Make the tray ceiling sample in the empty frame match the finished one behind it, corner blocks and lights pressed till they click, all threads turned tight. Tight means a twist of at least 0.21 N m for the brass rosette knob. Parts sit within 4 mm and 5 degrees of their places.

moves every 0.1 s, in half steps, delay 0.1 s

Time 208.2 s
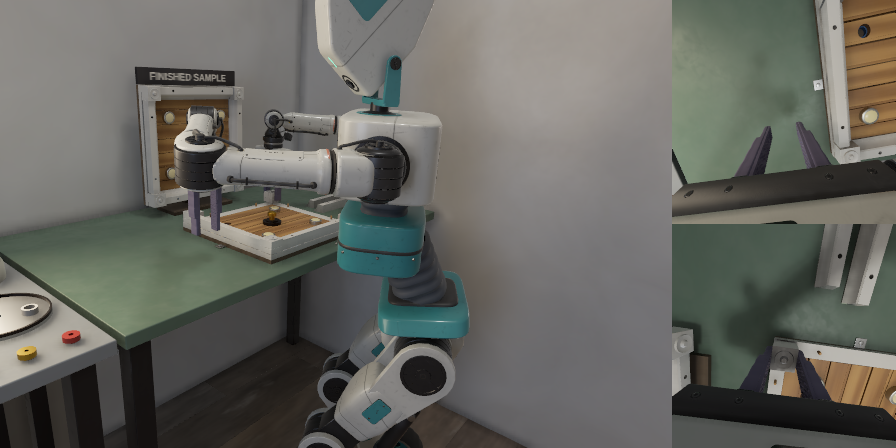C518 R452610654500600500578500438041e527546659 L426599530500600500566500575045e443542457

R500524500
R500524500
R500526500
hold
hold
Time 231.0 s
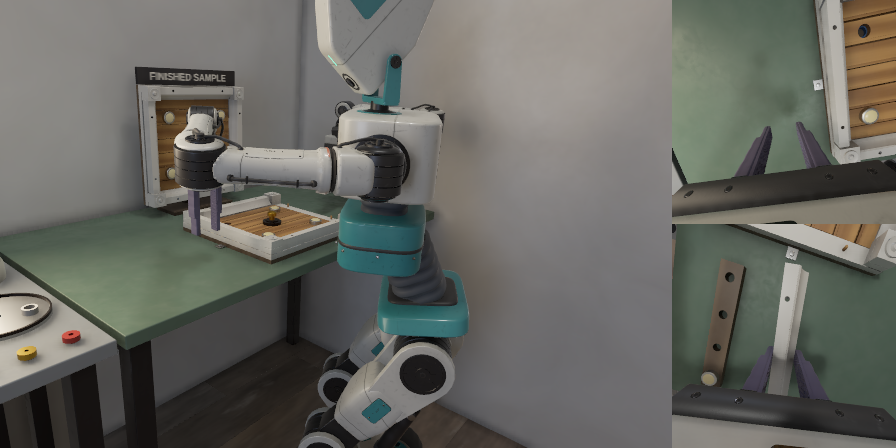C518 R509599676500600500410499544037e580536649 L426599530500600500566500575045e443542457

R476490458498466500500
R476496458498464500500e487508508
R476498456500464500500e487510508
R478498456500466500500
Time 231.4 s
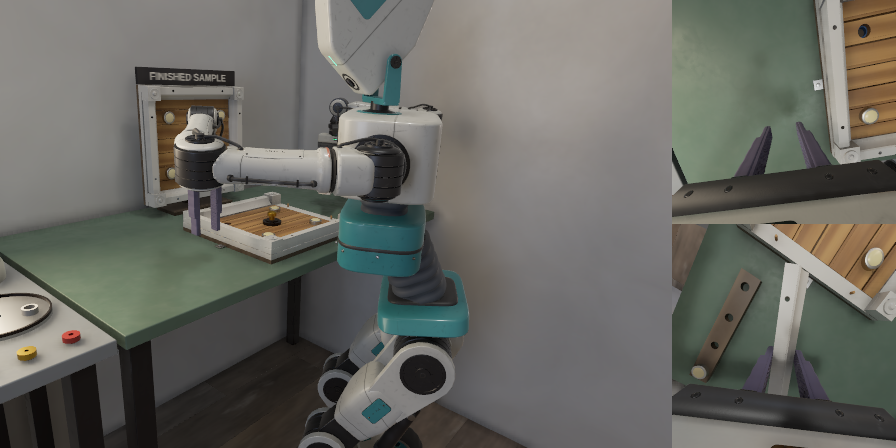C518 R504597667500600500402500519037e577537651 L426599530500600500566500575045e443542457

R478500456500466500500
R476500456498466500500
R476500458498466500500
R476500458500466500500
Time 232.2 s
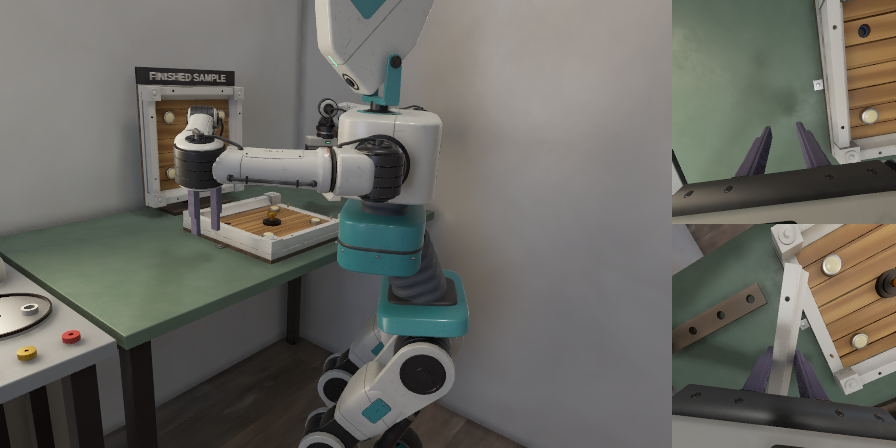C518 R494597648499600500406499466037e568538655 L426599530500600500566500575045e443542457

R476502458500466500500
R478500456500466500500
R478502456500466500500
R476504458500466500500
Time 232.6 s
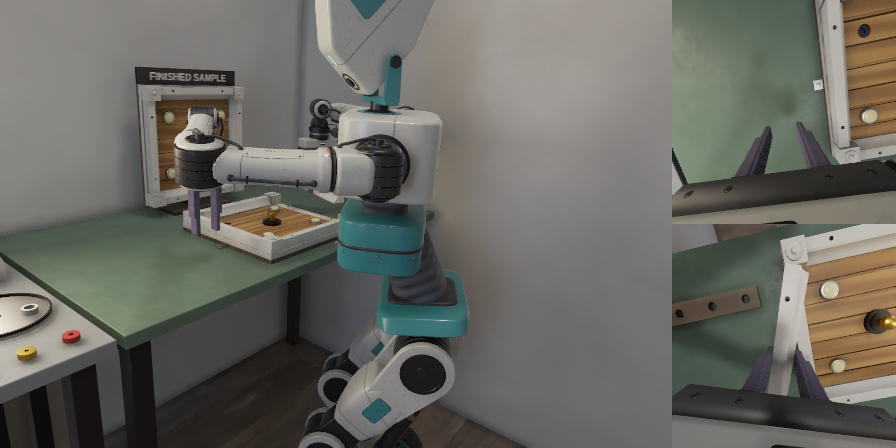C518 R489597638500600500418500443037e560540657 L426599530500600500566500575045e443542457

R476506458498466500500
R479510463498470500500
R484514469500476502500
R490516482500486502500
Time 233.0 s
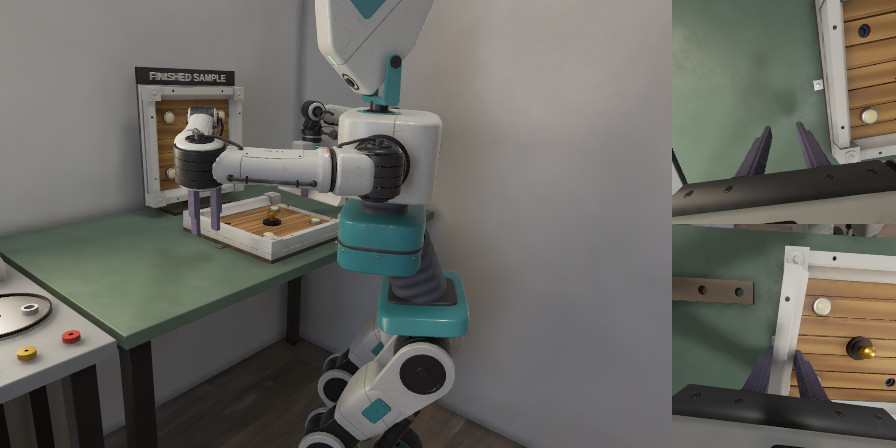C518 R484599630500600500434500425037e552541659 L426599530500600500566500575045e443542457

R497514493500494500500
R500508498
hold
R500500500
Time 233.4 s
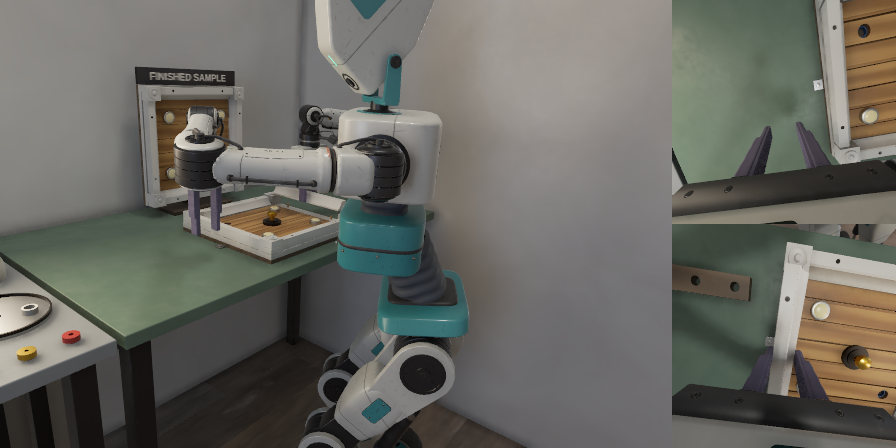C518 R483602628500600500438500422037e551541659 L426599530500600500566500575045e443542457

hold
hold
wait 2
R500508500
R502516500
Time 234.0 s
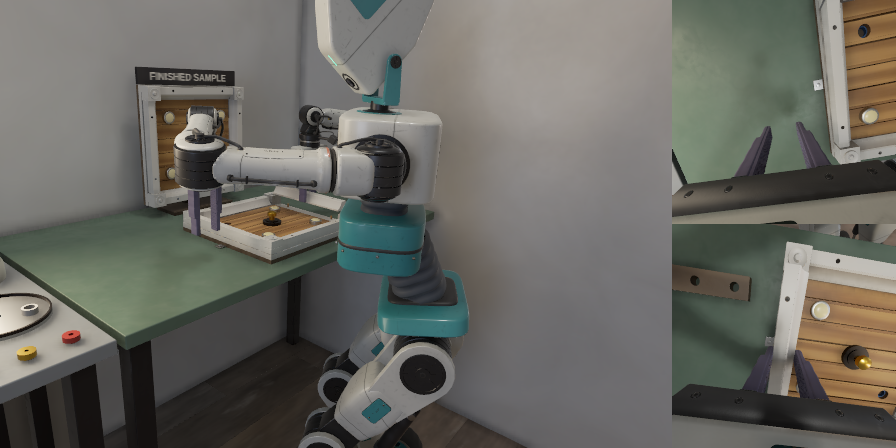C518 R483603628500600500438500422037e552541659 L426599530500600500566500575045e443542457

R502526500
R500532500
R500530500
R500526500
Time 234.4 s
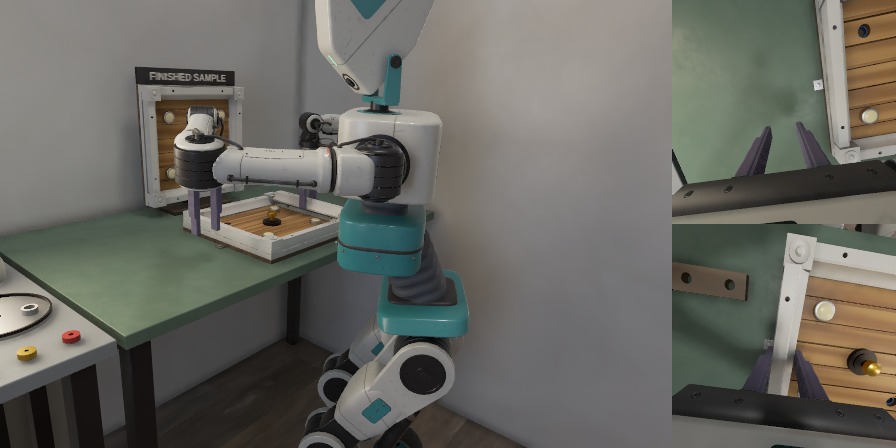C518 R483609628500600500438500422037e552542659 L426599530500600500566500575045e443542457

R500520500
R500514500
R500506500
hold
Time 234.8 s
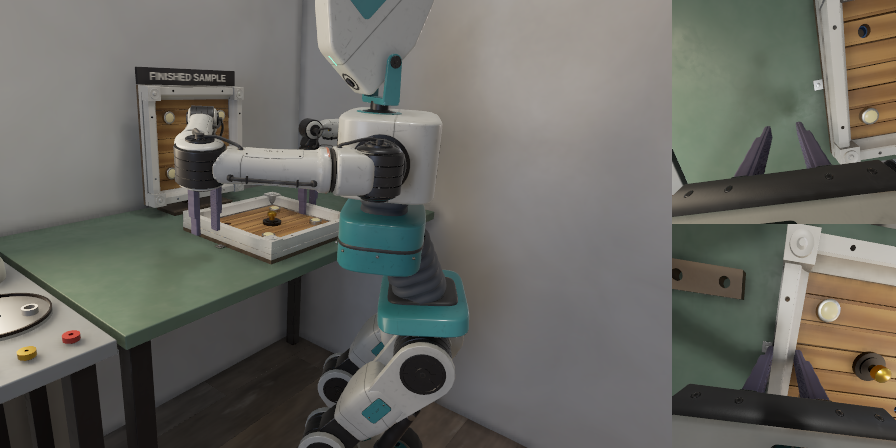C518 R484612628500600500438500422037e552542659 L426599530500600500566500575045e443542457

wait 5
R500500500500500500510
R500500500500500500508
hold
hold
hold
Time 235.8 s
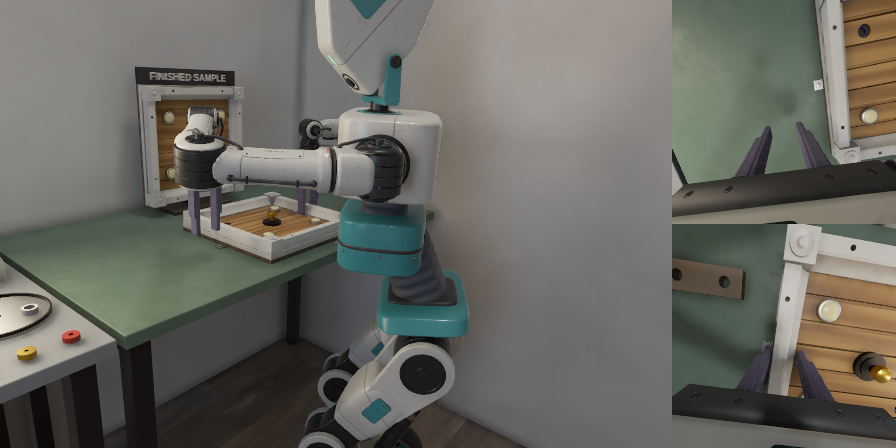C518 R484612628500600500438500422047e552542659 L426599530500600500566500575045e443542457

hold
R500492500
R500480500
R504462503500498500511
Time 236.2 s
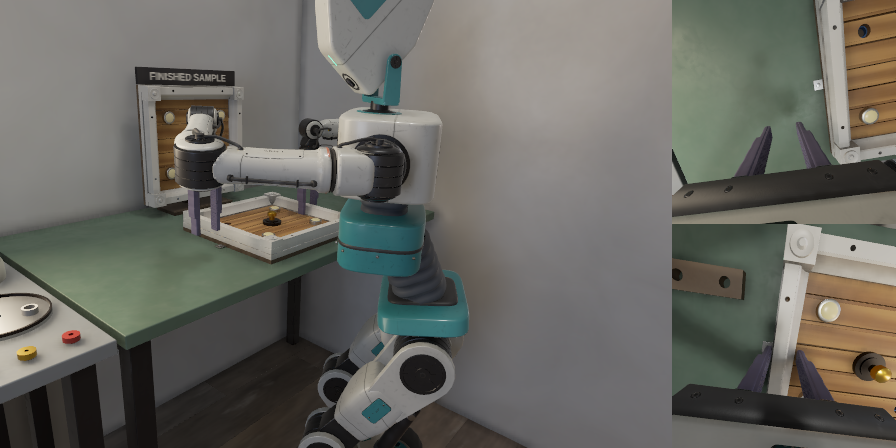C518 R483611628500600500438500422045e552542659 L426599530500600500566500575045e443542457

R513442510500494500500
R535442525500486500500e546492493
R564460544500476500500e584490478
R585478557500468500500e606488463
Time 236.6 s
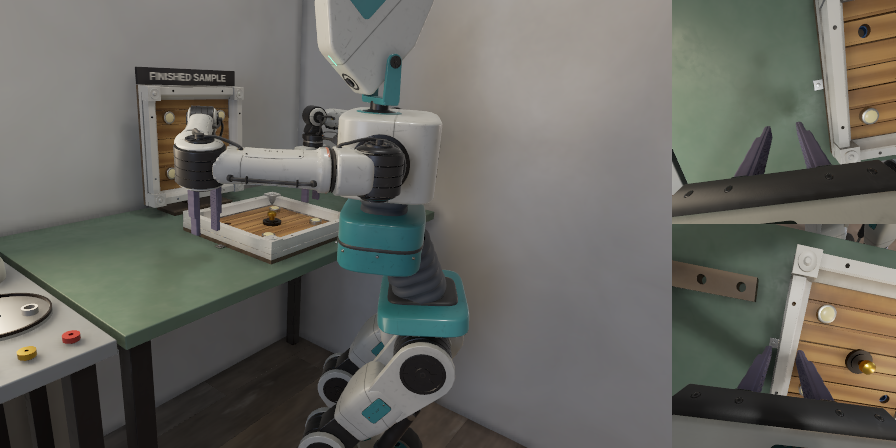C518 R489600632499600500444499417056e563540657 L426599530500600500566500575045e443542457

R592488562500464498500
R592494562500464498500
R590496562500466498500
R590498562500464500500e580502439
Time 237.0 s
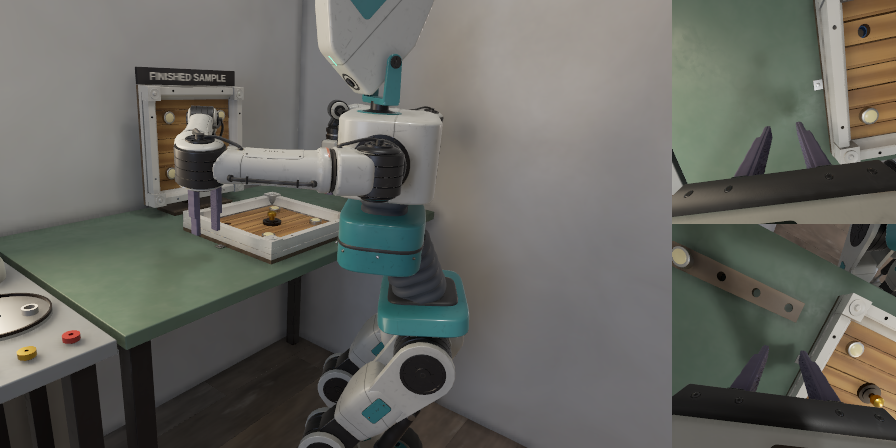C518 R509598646499600500468499405056e586537645 L426599530500600500566500575045e443542457

R590500564500464500500e567508441
R590502564502464498500e557504444
R590502562502464498500e546502448
R590502562500464498500e539506453
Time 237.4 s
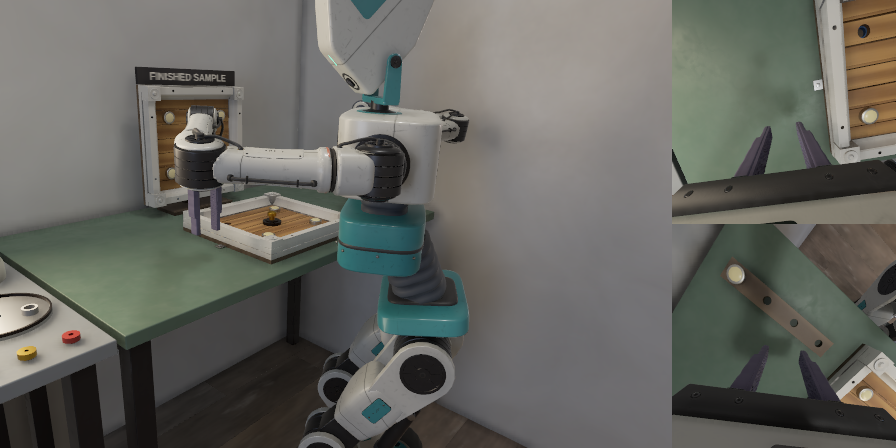C518 R529598659499600500494500400056e600539632 L426599530500600500566500575045e443542457

R592504564500464498500e530508462
R590510564502464498500e528510464
R588518561502466500500e518506472
R579526554500468498500e513512482
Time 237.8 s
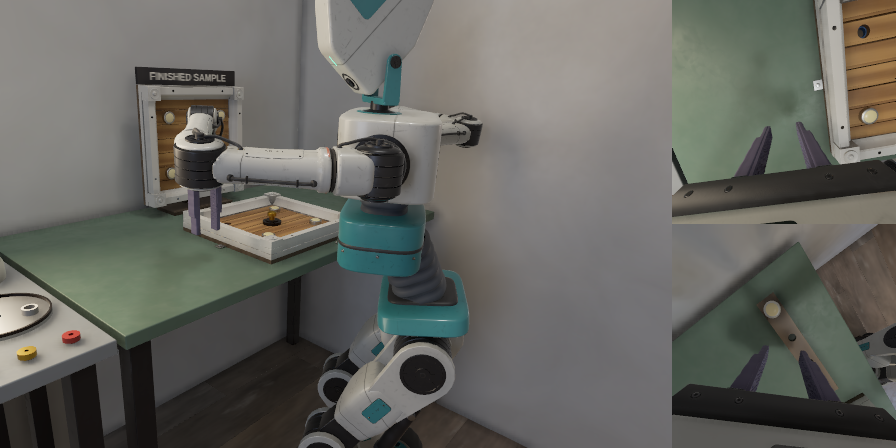C518 R548599673499600499521500402056e606541624 L426599530500600500566500575045e443542457

R564534544502474498500e508514489
R542536530502482498500
R520528515
R503514505
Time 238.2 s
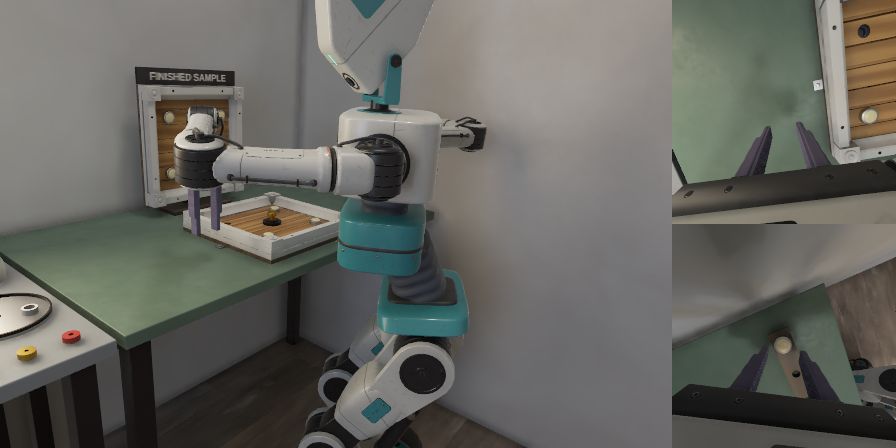C518 R561606681499600499536499407056e607543622 L426599530500600500566500575045e443542457

hold
R498500500
hold
hold
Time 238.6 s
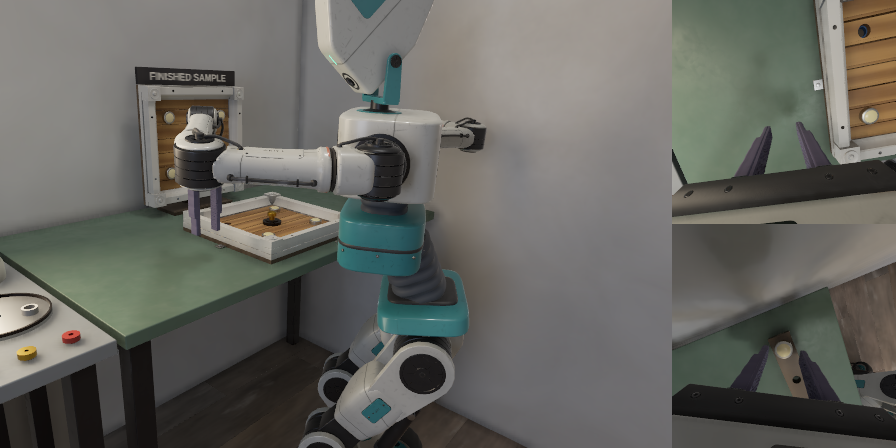C518 R561608681500600500537500407056e607543622 L426599530500600500566500575045e443542457

hold
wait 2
R500518500
R500532500
R500532500 L500500500
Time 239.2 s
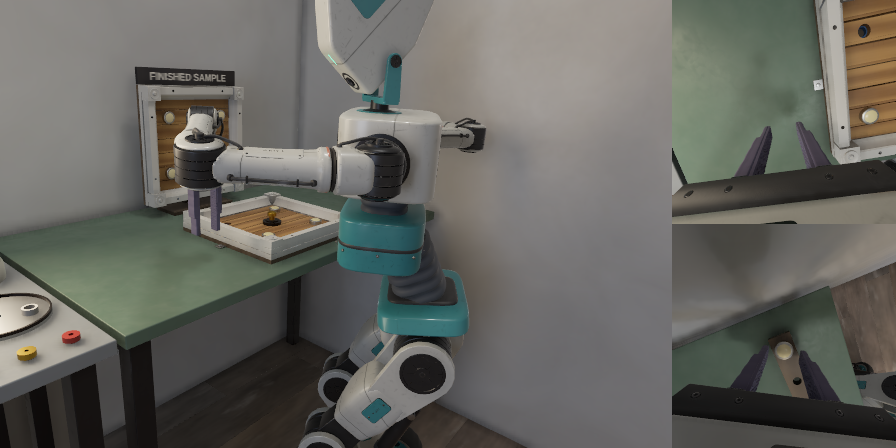C518 R561611681500600500537500407056e607544622 L426599530500600500566500575045e443542457

R500524500
R500514500
R500508500
R500504500
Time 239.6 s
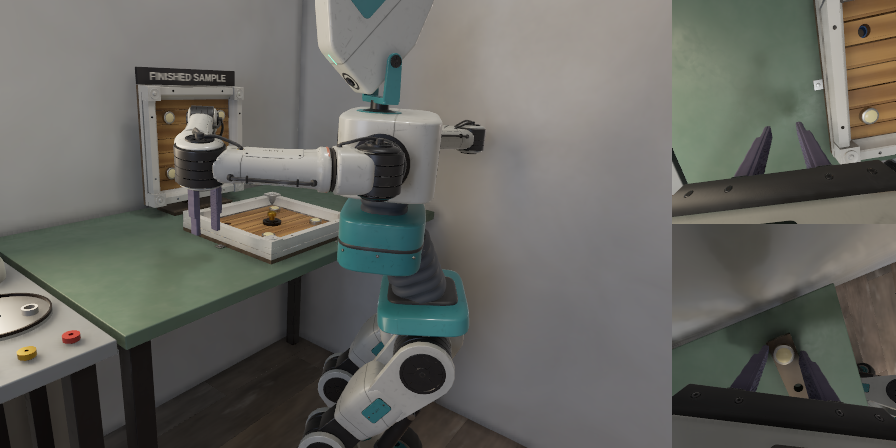C518 R561615681500600500537500407056e607545622 L426599530500600500566500575045e443542457

hold
hold
R500500500500500500473
hold
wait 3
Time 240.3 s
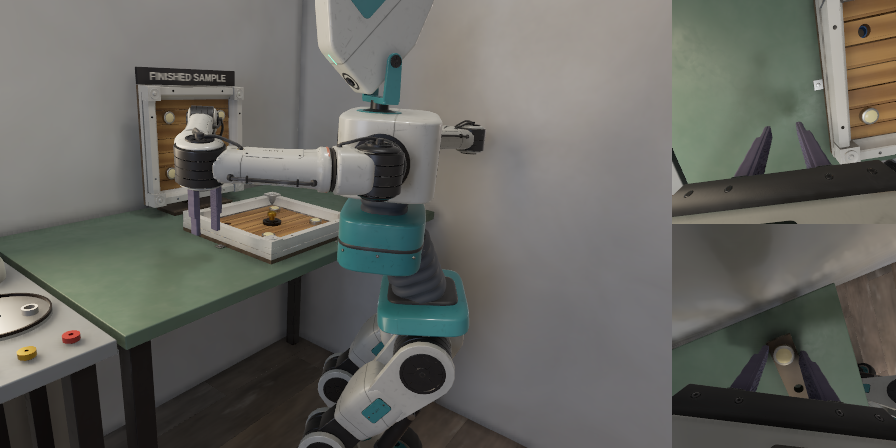C518 R561615681500600500537500407037e607545622 L426599530500600500566500575045e443542457

hold
hold
hold
R500492500
R500480500500500500490
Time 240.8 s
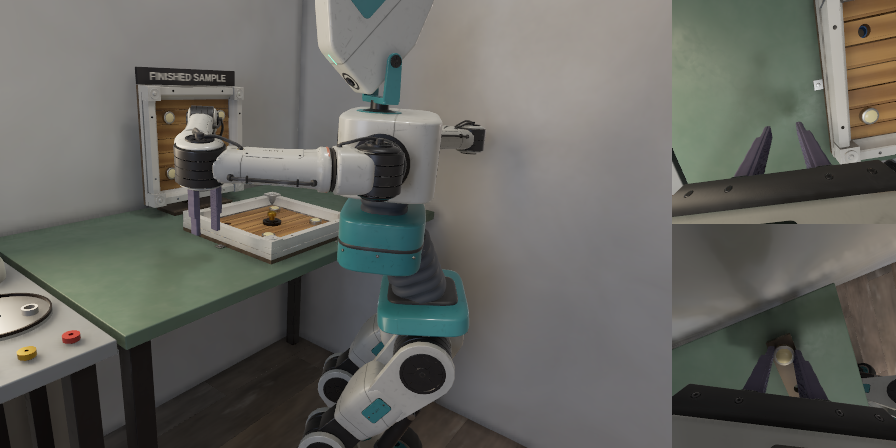C518 R561614681500600500537500407036e607545622 L426599530500600500566500575045e443542457

R496460497500498500500e502492498
R491440493500496500500e500488502
R471436480500490500500
R439448461500480500500
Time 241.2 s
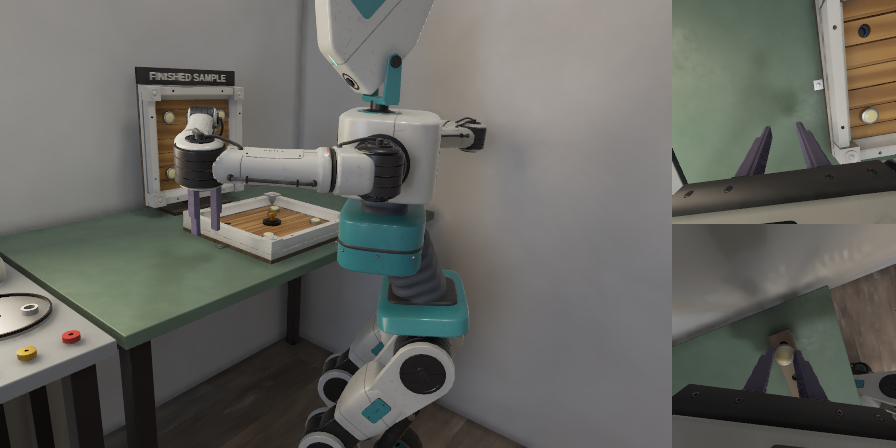C518 R558603679500600500540500408036e607542622 L426599530500600500566500575045e443541457

R419466446498474500500
R412478441498470500500e482496528
R410488440498470502500e474506537
R410494440498470502500
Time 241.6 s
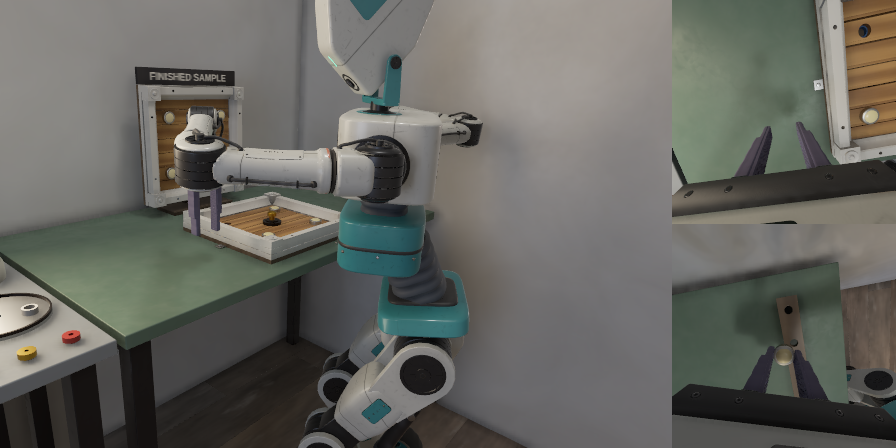C518 R537597665500600500561500421036e603540628 L426599530500600500566500575045e443542457

R408496440500470502500
R408500438500470502500
R410500438498470502500e443502556
R410500438498470500500e430504563
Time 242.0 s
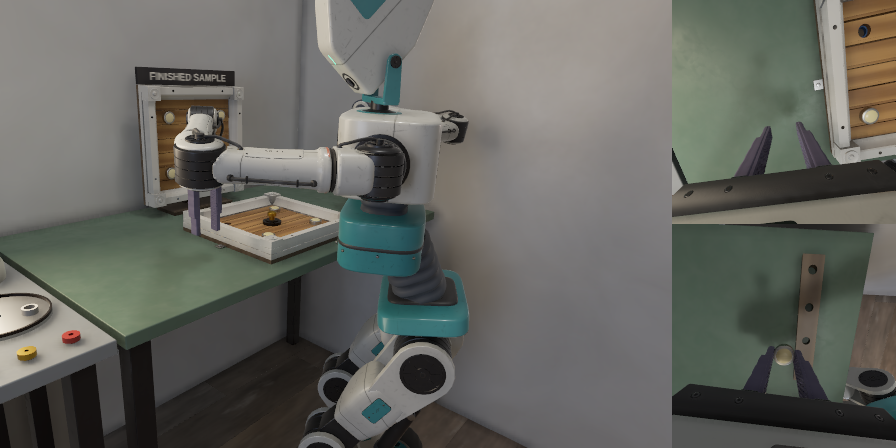C518 R519597653500600500576500435036e592539640 L426599530500600500566500575045e443542457

R410498440500470500500e418504563
R410500440500470502500
R410500440498470502500
R410500438498470502500
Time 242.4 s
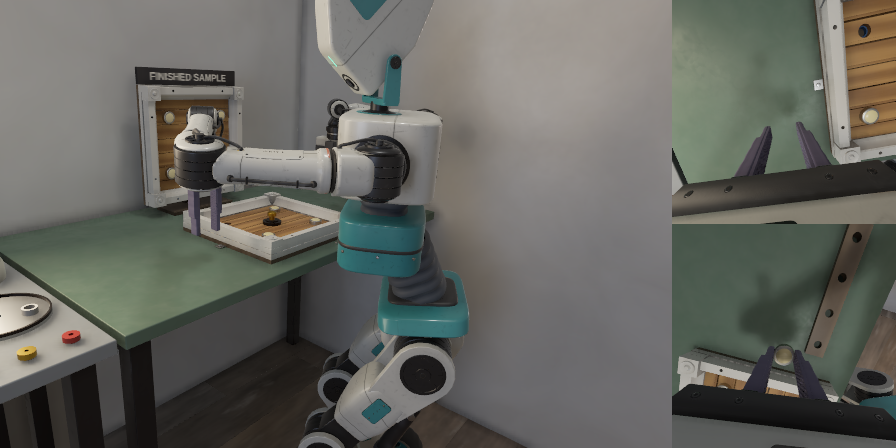C518 R499597640500600500589500454036e572540653 L426599530500600500566500575045e443542457

R410500438500470502500
R410500440500470502500
R410500440500470502500
R408500440500470502500
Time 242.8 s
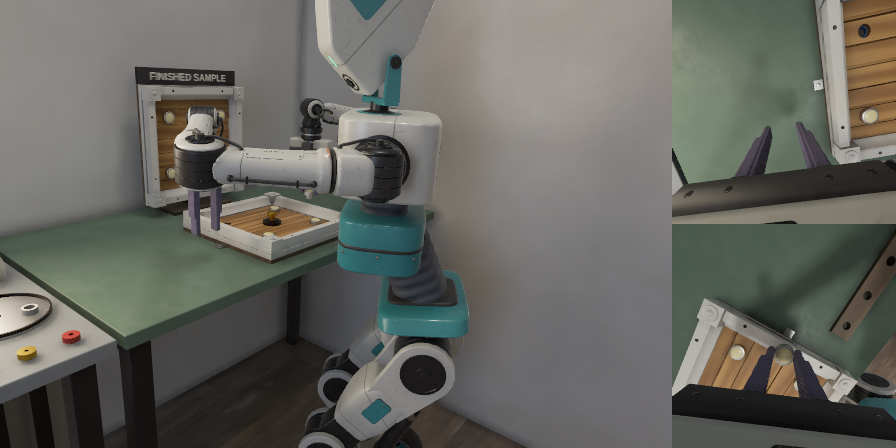C518 R479597627500600500597500475036e545543660 L426599530500600500566500575045e443542457

R408498438500470502500e377508498
R410498440500470502500e383504487
R410500440500470502500e390504478
R410500440500470502500e392502468
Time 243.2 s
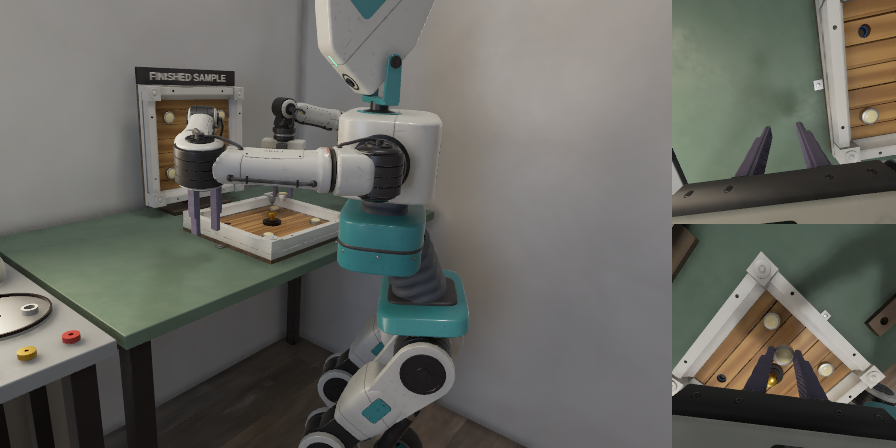C518 R457597612501600500600499501036e519544657 L426599530500600500566500575045e443542457

R410500440500470502500
R410502440500470502500
R410510440500470502500
R410518440500470502500
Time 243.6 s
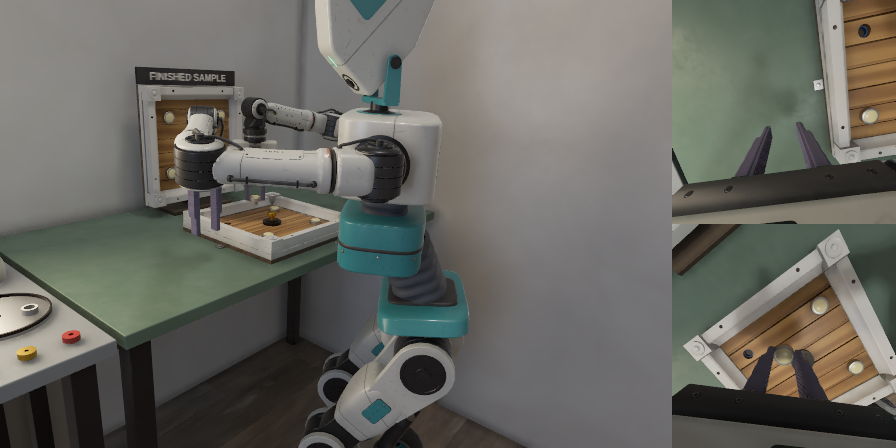C518 R440598600501600500598499521036e496545647 L426599530500600500566500575045e443542457

R421528448500474502500
R439538461499480504500
R461540476499486504500
R483530491
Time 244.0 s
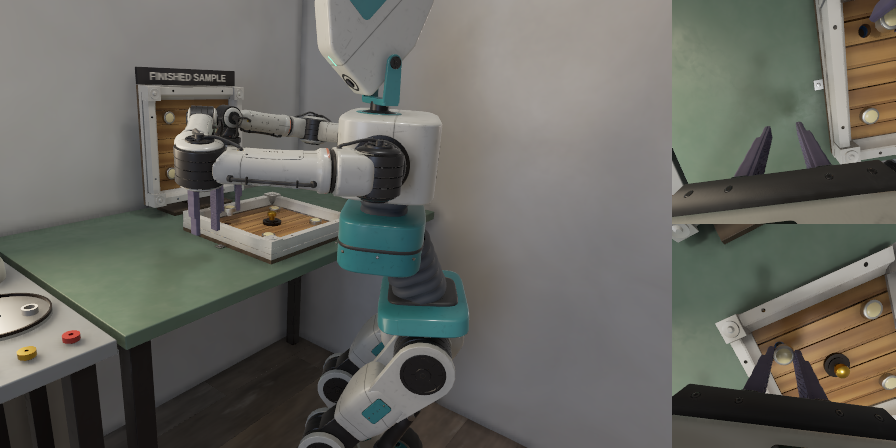C518 R426605591500600500593500537036e485548637 L426599530500600500566500575045e443542457

R496516499
hold
hold
hold
hold
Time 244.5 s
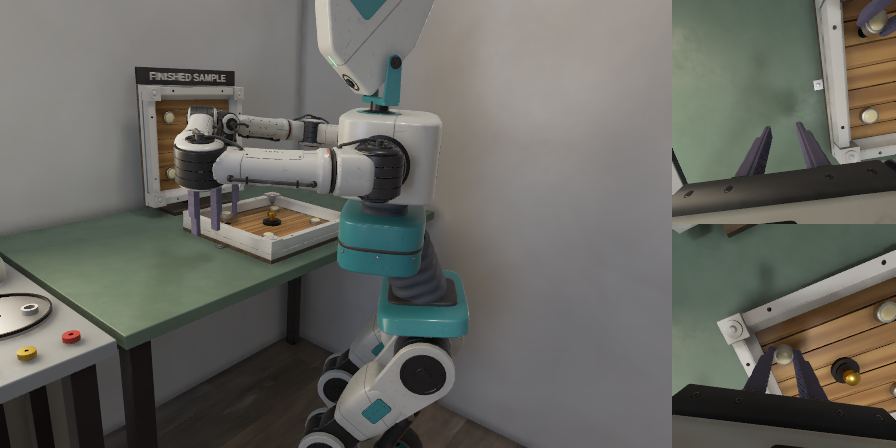C518 R426607591500600499593501537036e485548637 L426599530500600500566500575045e443542457

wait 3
R500508502
R500518502502500498500
R500522500
R500520498
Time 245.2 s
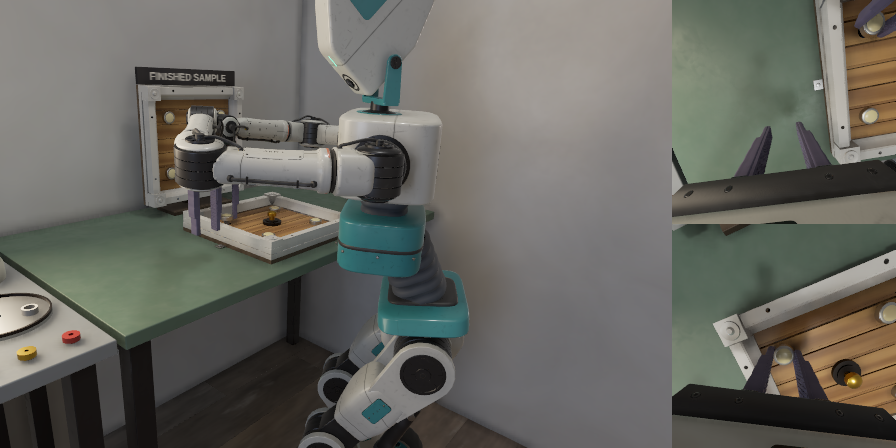C518 R426610591501600501593499537036e484550636 L426599530500600500566500575045e443542457

R500524500
R500530500
R500526500
R500526500
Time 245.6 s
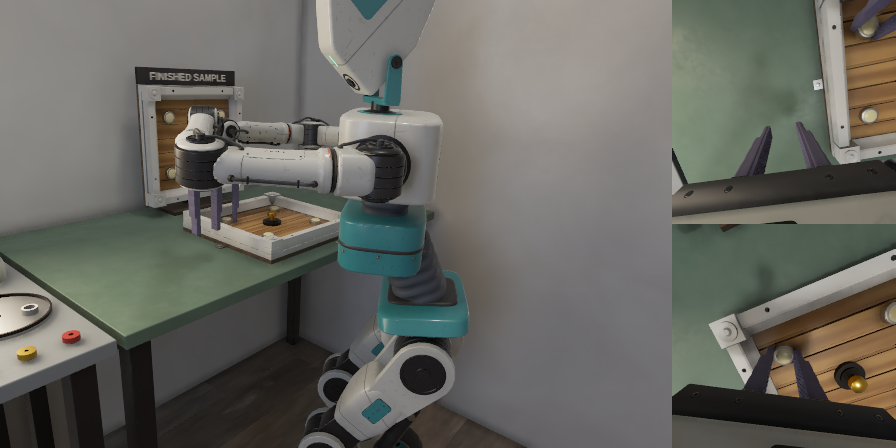C518 R426613591500600501593500537036e485551636 L427599530500600500566500575045e443542457

hold
hold
R500510500
R500504500
R500498500
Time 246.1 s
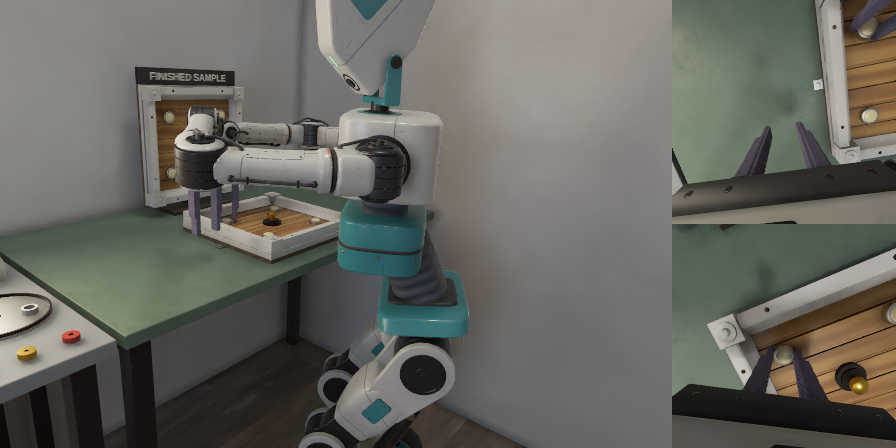C518 R426613591500600501593500537036e485551636 L426599530500600500566500575045e443542457

R500496500
R500494500
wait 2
R500498500
R500502500500500500513
hold
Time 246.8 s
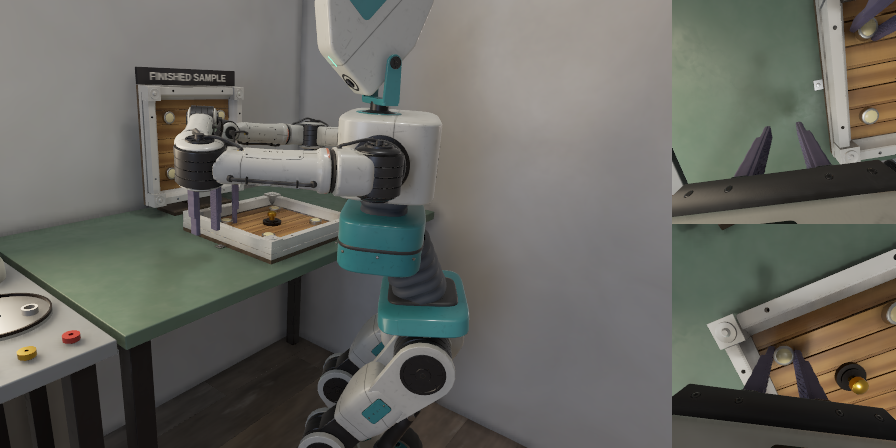C518 R426613591500600500593500537036e485551636 L426599530500600500566500575045e443542457

hold
hold
hold
hold
R500498500 L500500500500502500525
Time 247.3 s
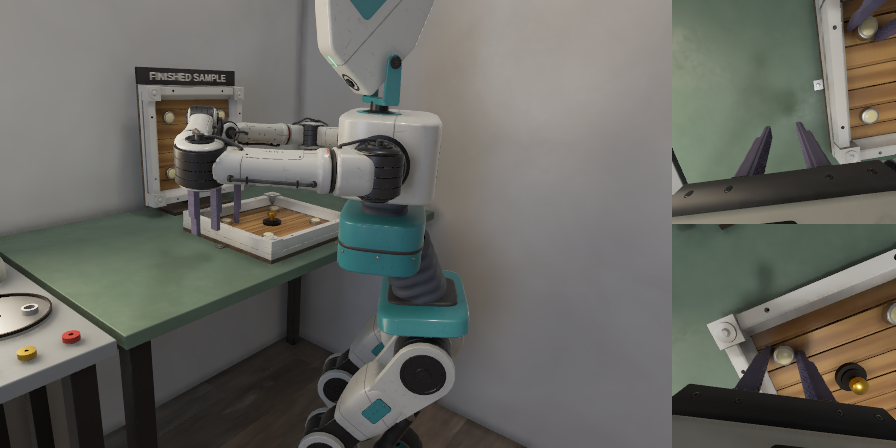C518 R426613591500600500593499537049e485551636 L426599530500600500566500575045e443542457

R500488500
R500472500500500500521 L500500500500500500500
R504450503
R509434509500498500500
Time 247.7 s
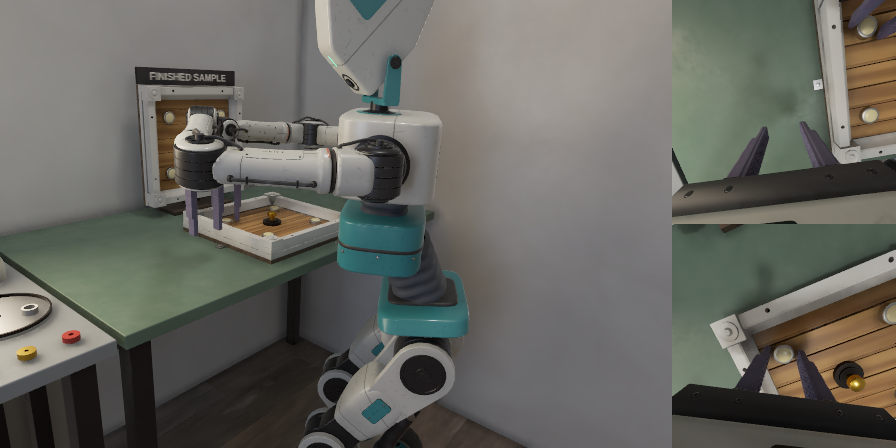C518 R426608591500600500593499537049e484548637 L426599530500600500566500575070e443542457

R525436538500494500500
R543450565500492500500
R555470581500490500500
R559482583500490500500
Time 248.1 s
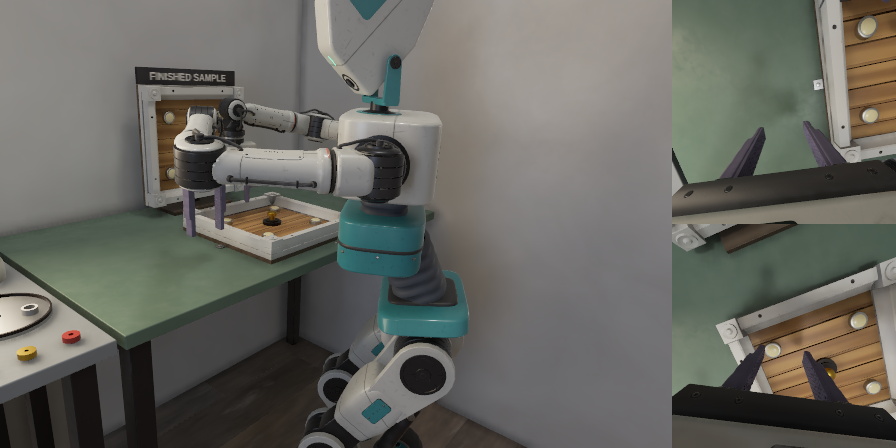C518 R432596601500600500591500541070e494544645 L426599530500600500566500575070e443542457

R560490586500490498500
R560494586500490498500
R558498587500488498500
R558500587500488498500
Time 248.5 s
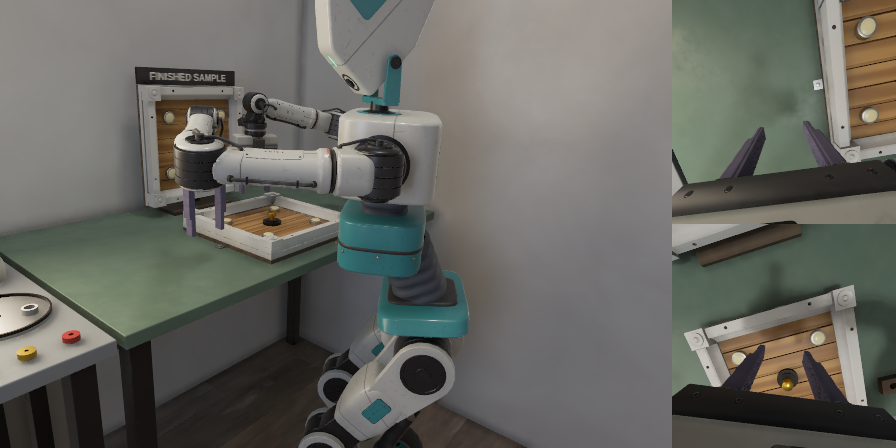C518 R446594620499600500587500548070e513544655 L426599530500600500566500575070e443542457

R558500585500490498500
R560500586500490500500
R560502586500488500500
R558502585500488498500
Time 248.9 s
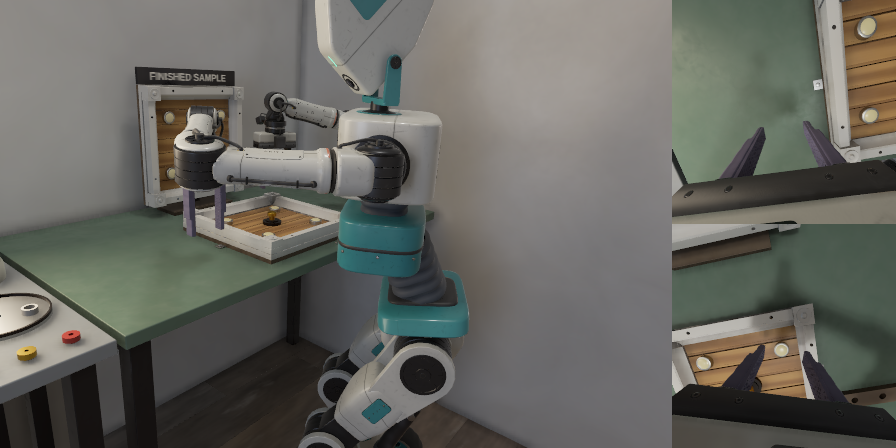C518 R459594639499600500583501556070e532544660 L426599530500600500566500575070e443542457

R558502587500490498500
R558504587500490500500
R560506586502490500500
R559508583502490498500
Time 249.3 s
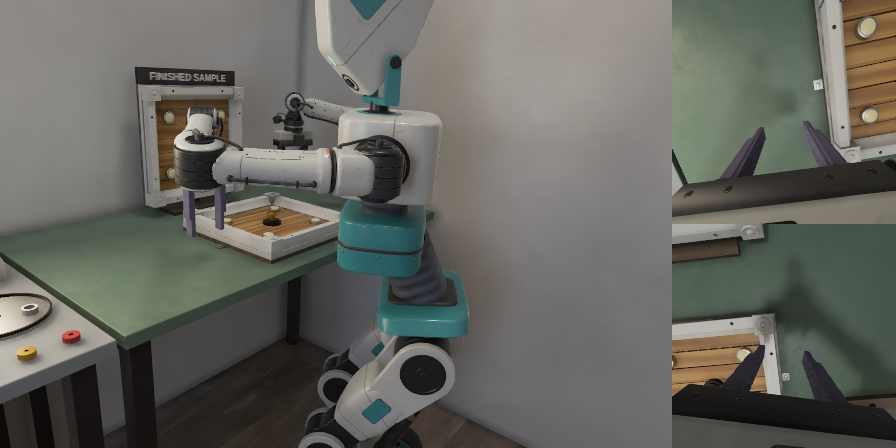C518 R472595658499600499578501563070e547542660 L426599530500600500566500575070e443542457

R550514574500490498500
R540518560500492500500
R525516538502496500500
R512512516
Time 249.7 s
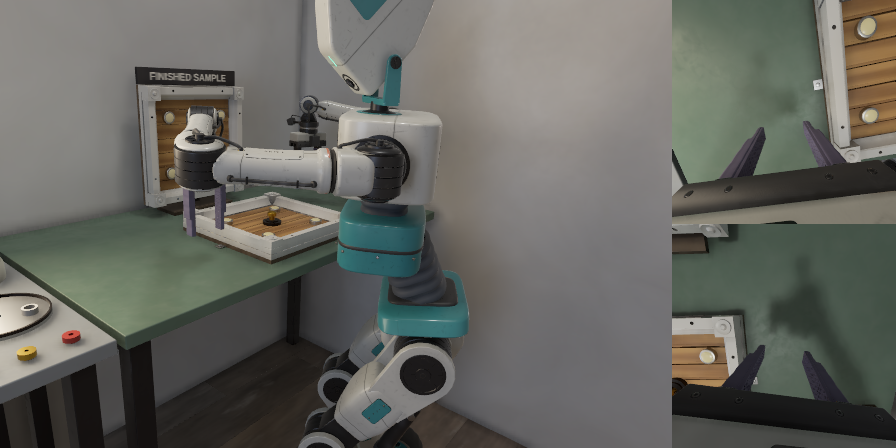C518 R482598673500600499574501568070e555541659 L426599530500600500566500575070e443542457

R503508505
hold
hold
hold
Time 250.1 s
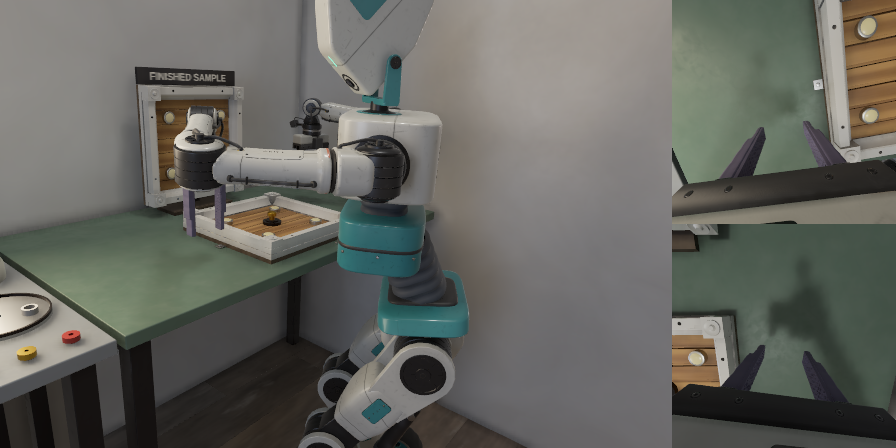C518 R483599674500600500574500568070e556541659 L426599530500600500566500575070e443542457

hold
hold
hold
hold
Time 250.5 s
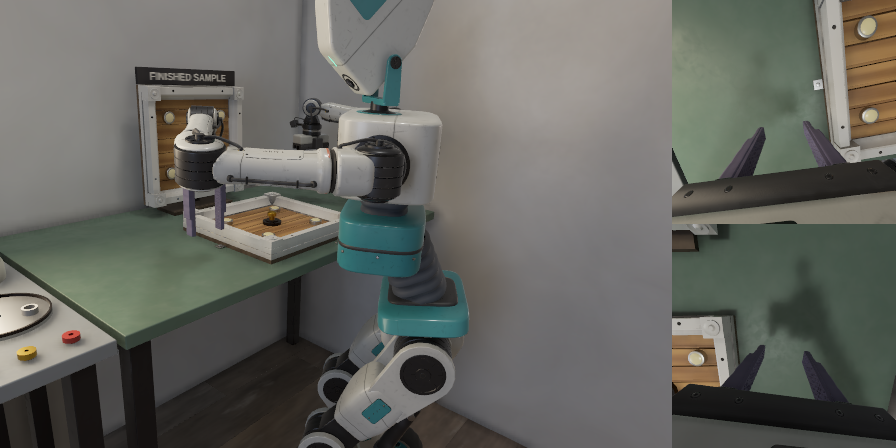C518 R483599674500600500574500568070e556541659 L426599530500600500566500575070e443542457

hold
hold
hold
hold
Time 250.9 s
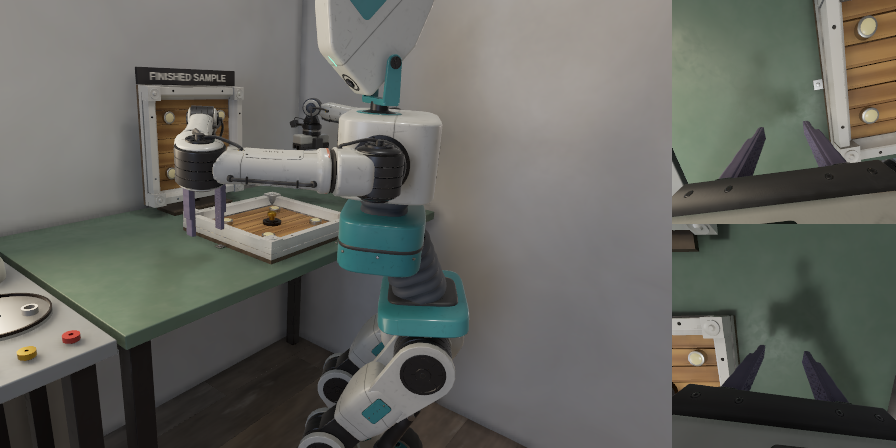C518 R483599674500600500574500568070e556541659 L426599530500600500566500575070e443542457

done
